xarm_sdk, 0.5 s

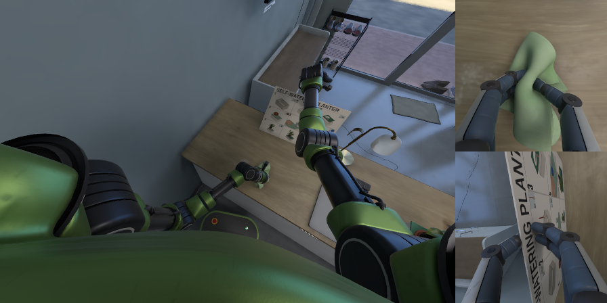R 824 -314 260, 4 -28 -96, -93 34 -14, 2, tips 0 -8 145, 12 9 147, -12 14 147. L 444 -123 25, 52 -17 -84, -41 -91 -7, 9, tips 0 9 144, 12 -14 149, -12 -20 144. Base. Head 11 62. Camera 96 12 886, 46 9 -88, 19 -98 0
right.set_servo_cartesian([824.1, -314.4, 259.6, -171.7, -14.5, -112.5])
right.set_gripper_position(17)
right.move_thumb(0.0, -8.4, 144.6)
right.move_index(11.5, 8.6, 146.5)
right.move_middle(-11.5, 13.7, 146.6)
left.set_servo_cartesian([444.4, -122.7, 25.5, -175.3, -32.7, -26.8])
left.set_gripper_position(57)
left.move_thumb(0.0, 8.7, 143.8)
left.move_index(11.5, -13.8, 148.6)
left.move_middle(-11.5, -20.0, 143.6)
base.move(0.0, 0.0, 0.0)
head.move(11.2, 62.0)

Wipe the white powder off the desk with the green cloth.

right.set_servo_cartesian([824.1, -314.6, 256.7, -170.7, -14.5, -112.8])
right.set_gripper_position(0)
right.move_thumb(0.0, 15.8, 129.1)
right.move_index(11.5, -0.4, 143.5)
right.move_middle(-11.5, -3.3, 139.8)
left.set_servo_cartesian([492.2, 6.6, 24.7, -175.2, -32.7, -26.9])
left.set_gripper_position(0)
left.move_thumb(0.0, -11.6, 132.9)
left.move_index(11.5, 12.5, 137.1)
left.move_middle(-11.5, -14.5, 142.4)
